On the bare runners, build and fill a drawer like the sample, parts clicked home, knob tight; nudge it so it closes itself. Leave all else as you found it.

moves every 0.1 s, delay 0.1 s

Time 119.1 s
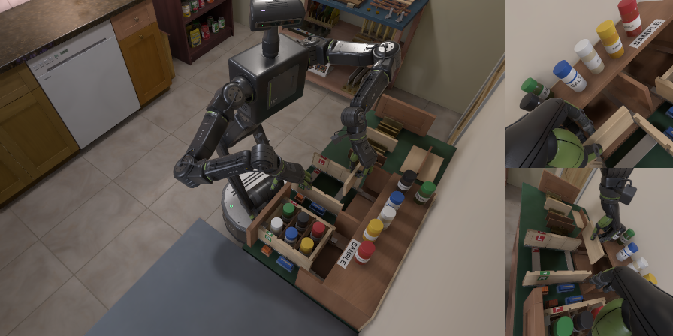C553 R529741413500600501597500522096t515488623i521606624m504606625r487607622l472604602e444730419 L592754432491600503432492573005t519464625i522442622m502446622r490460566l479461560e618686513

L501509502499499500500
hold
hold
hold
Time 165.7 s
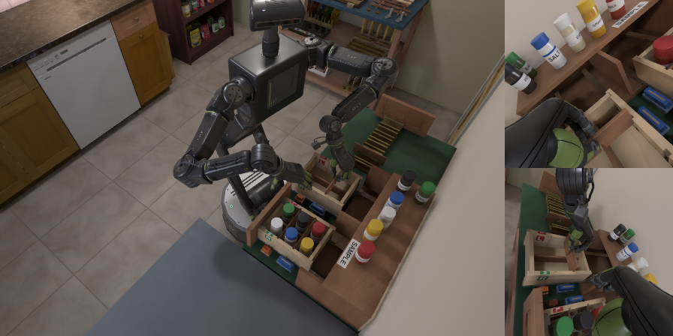C553 R529741413500600501597500522096t515488623i521606624m504606625r487607622l472604602e444730419 L579772442491600497431496572000t517458623i521442624m505444621r490460566l479461560e620700512

L500521501500500501500e498511496
L501520501e499512497
L501516501e499511498
L500514502e498508497
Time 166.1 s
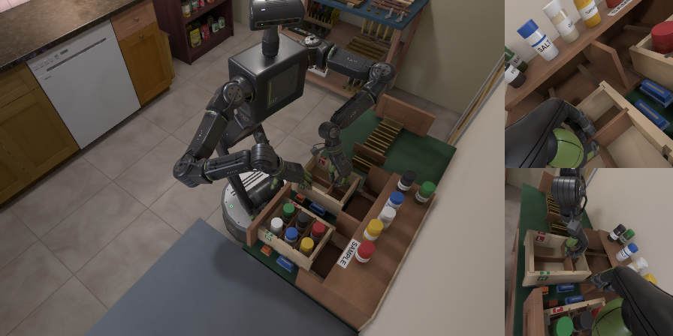C553 R529740413500600500598500522096t515488623i521606624m504606625r487607622l472604602e444730419 L579780442490599497431495572000t517458624i521442623m505444620r490460566l479461560e620704511

L500508502e500506499
Re500499500 L500505502e500504498
L500502502e499502499
L500499502e500499500
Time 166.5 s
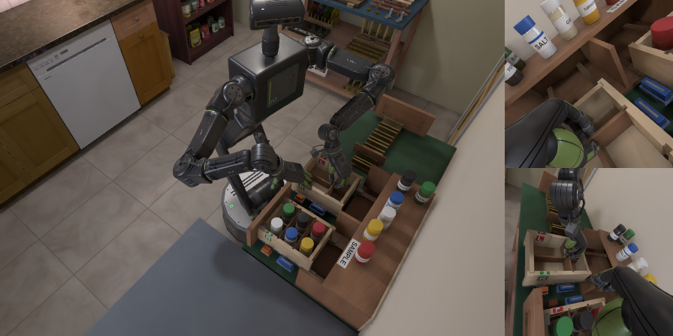C553 R529741413500600501597500522096t515488623i521606624m504606625r487607622l472604602e444730419 L579781442490599496431496572000t518458624i521442623m505444620r490460566l479461560e620705511

L500498501
hold
hold
hold
Lt497509500i499495500m500495499
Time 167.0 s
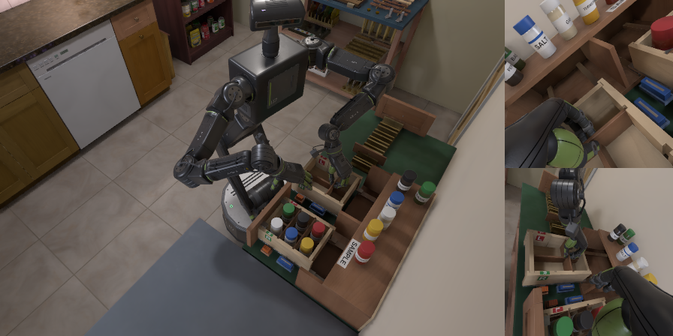C553 R529741413500600501597500522096t515488623i521606624m504606625r487607622l472604602e444730419 L579781442490599497431495572000t518458624i521442623m505444620r490460566l479461560e620704511

Lt499507499m501495499
Li498495500
Lt499511500i499495500m501493502
Lt497509501i501495501m499493504
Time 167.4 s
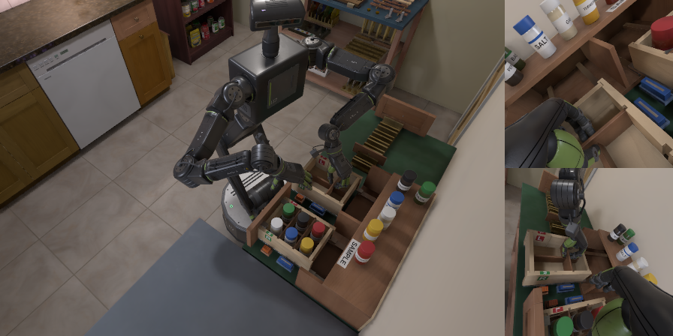C553 R529741413500600501597500522096t515488623i521606624m504606625r487607622l472604602e444730419 L579781442490599497431495572014t516466623i519436623m506439619r490460566l479461560e620704511

Lt497506501i501497501m499497502
Lt498502501i501500501m499500502
Li501501501m499501502
hold
Li500500501m499499502
hold
